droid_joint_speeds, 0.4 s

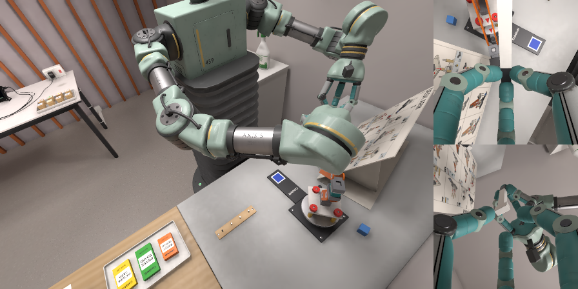R joints 80 17 -67 55 -85 107 39, 553 21 372, -38 77 -51, -64 18 75, 30, tips 0 -23 147, 20 12 147, -20 11 147. L joints 59 38 -40 113 118 -119 157, 503 135 310, 20 -43 -88, -58 -77 25, 10, tips 0 14 146, 11 -6 145, -11 -5 146. Torso joints 440. Base. Camera 737 -382 725, -63 30 -72, 55 82 -14

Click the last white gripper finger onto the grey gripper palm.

[-0.09, -0.06, 0.02, 0.13, -0.01, -0.16, 0.14, 0.85, 0.000, 0.013, 0.000, -0.012, -0.006, 0.000, 0.010, -0.006, 0.000, 0.00, 0.00, 0.00, 0.00, 0.00, 0.00, 0.00, 1.00, 0.000, 0.000, 0.000, 0.000, 0.000, 0.000, 0.000, 0.000, 0.000, 0.000, 0.000, 0.000, 0.000]
